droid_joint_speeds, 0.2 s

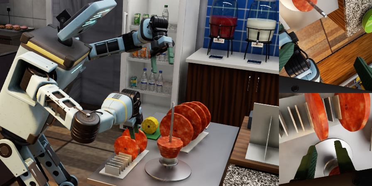R joints 92 38 -75 114 74 -77 88, 461 -85 169, 10 33 -94, 26 90 34, 32. L joints 129 14 -70 73 -78 81 -75, 565 -41 489, 18 -54 -82, 60 -60 53, 110. Torso joints 422. Base. Camera 641 -1656 869, -10 95 -30, 99 12 5

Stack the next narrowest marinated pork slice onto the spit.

[0.39, -0.73, -0.34, -0.11, 0.09, -0.99, 0.71, 0.71, 0.01, -0.01, 0.00, -0.01, 0.00, 0.01, 0.00, 0.00, -0.003, 0.000, 0.000, 0.00]
